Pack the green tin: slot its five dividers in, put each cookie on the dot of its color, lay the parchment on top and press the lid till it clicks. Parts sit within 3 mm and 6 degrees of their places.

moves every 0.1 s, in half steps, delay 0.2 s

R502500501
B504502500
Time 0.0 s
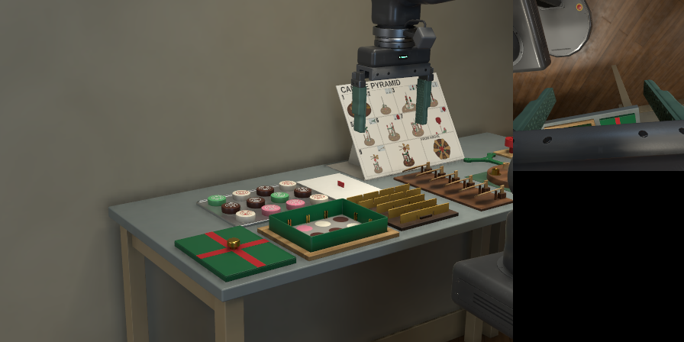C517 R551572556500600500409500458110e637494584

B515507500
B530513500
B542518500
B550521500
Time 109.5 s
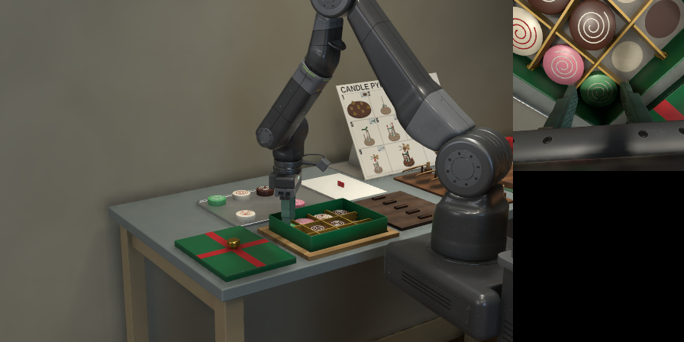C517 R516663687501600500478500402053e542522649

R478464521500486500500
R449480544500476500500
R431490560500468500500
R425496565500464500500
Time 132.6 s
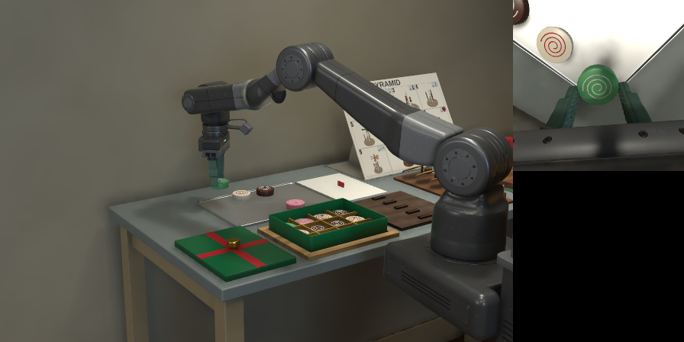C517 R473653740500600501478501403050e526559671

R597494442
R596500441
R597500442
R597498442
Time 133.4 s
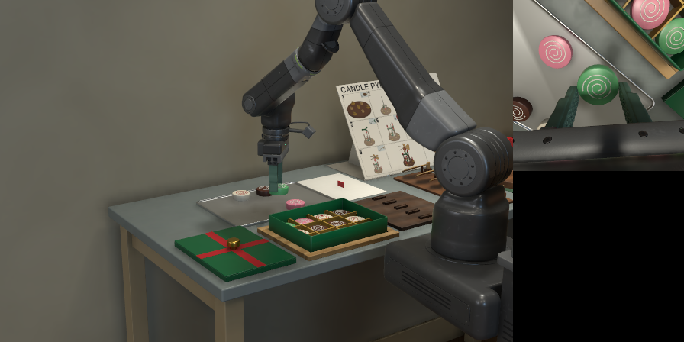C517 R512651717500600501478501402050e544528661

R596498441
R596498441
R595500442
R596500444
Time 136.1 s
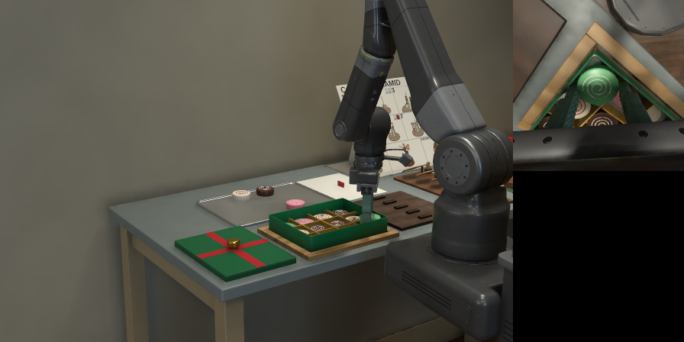C517 R563662687500600500478500403050e564515658

R501506498
hold
hold
hold
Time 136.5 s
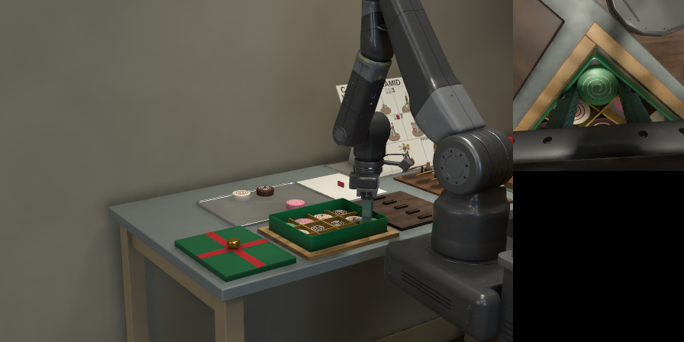C517 R563663687500600500478500403053e563516660

hold
hold
R493470499
R485446503500502500509
R479446514502508501500
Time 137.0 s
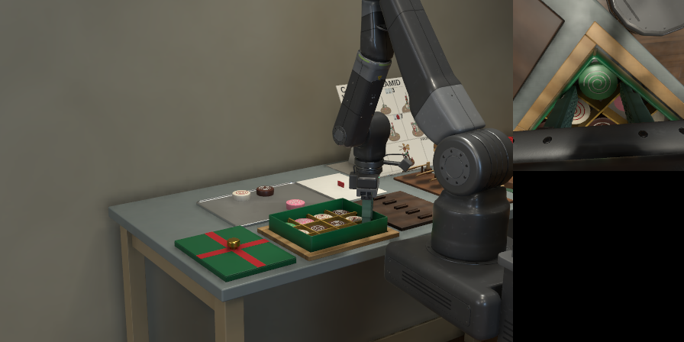C517 R563663687501600500478500403053e563516660

R472464529500514500500
R456482552500524500500
R441492568500534500500
R436496574499538502500
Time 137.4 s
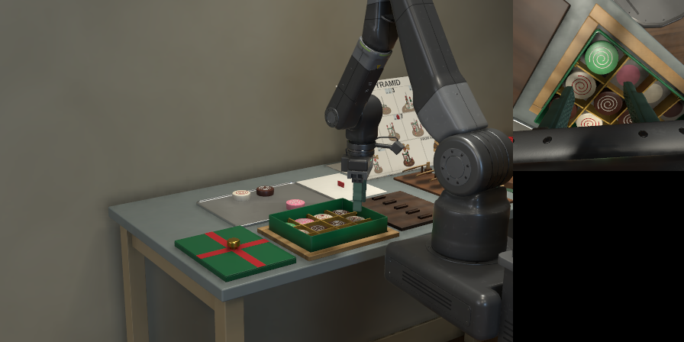C517 R556653693500600500467501405062e565511653

R436498574499538502500
R436500574502538501500
R436500574502538501500
R436498574500538500500
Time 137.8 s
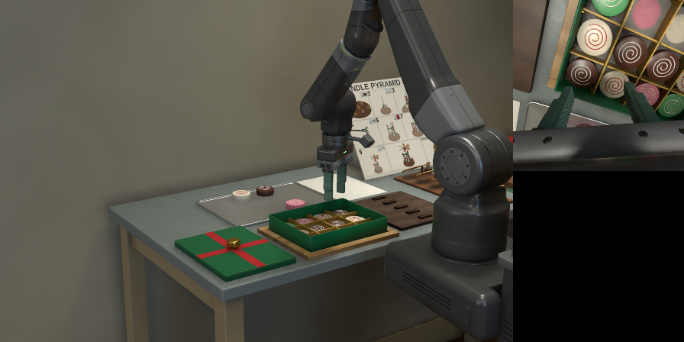C517 R542653710500600500442500419062e560518660

R437498573500538500500
R439506569502536501500
R446514562502532501500
R463520543502522501500
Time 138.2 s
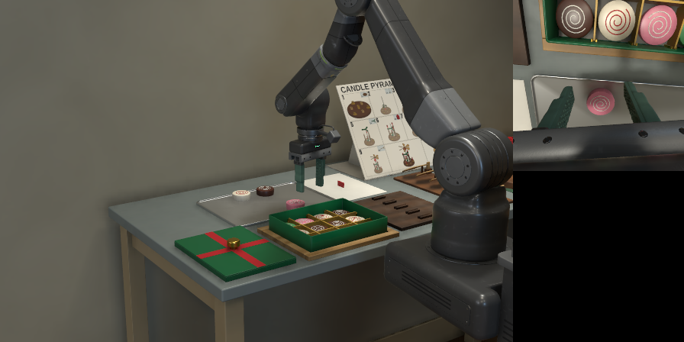C517 R528653726500600500422500438062e553527667

R481524521502510501500
R495524506
R500522500500500500500
R503512500
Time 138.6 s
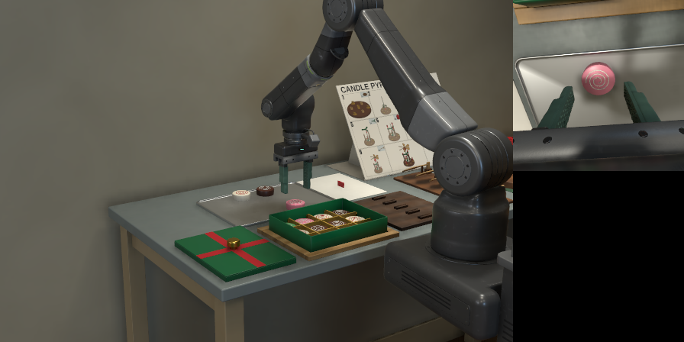C517 R522658732500600500415500447062e549534672

hold
hold
hold
R501506498
R501516498
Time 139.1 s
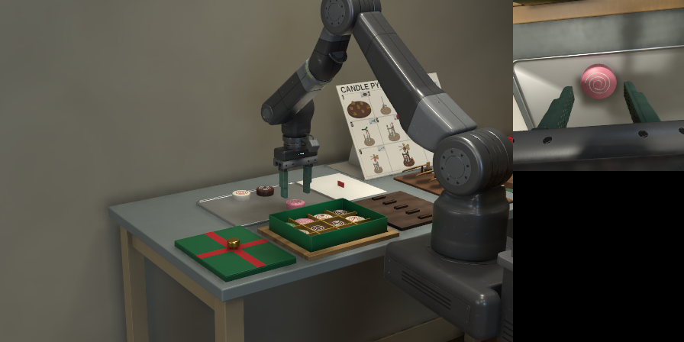C517 R522660732500600500415500447062e549535672

R501524498
R501526498
R501520498
R501512498
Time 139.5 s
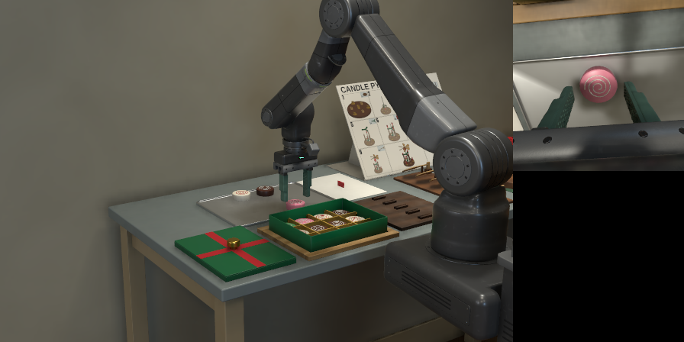C517 R522663732500600500416500447062e548537674

hold
hold
R501498498500500500497
hold
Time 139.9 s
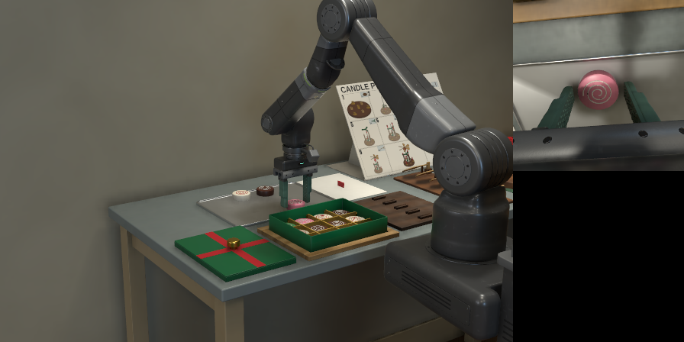C517 R522667732500600500416500447062e547539675

hold
R501498498500500500497
hold
R500498500502500501497
hold
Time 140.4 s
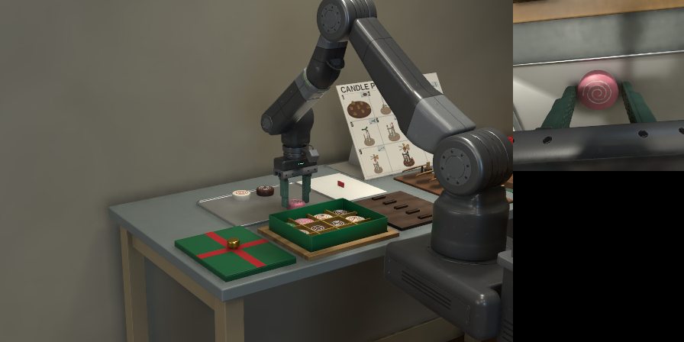C517 R522667732500600500416500447056e547539675

R503498500500500500497
hold
R501498498500500500497
R501498498
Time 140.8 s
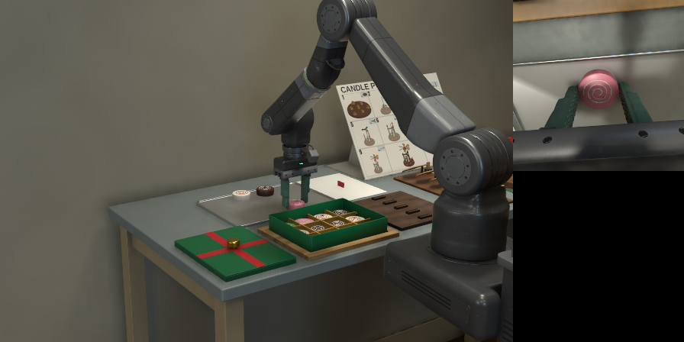C517 R522667732500600500416500446051e547539675

hold
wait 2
R501468498
R502438497
R506432489
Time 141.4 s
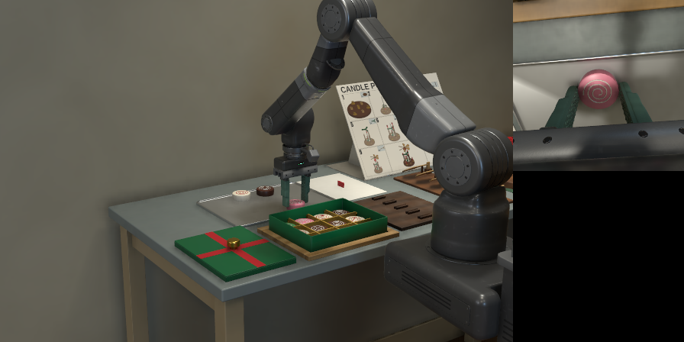C517 R522665732500600500416500447050e547538674

R513446477
R530462450
R547474422
R554486407
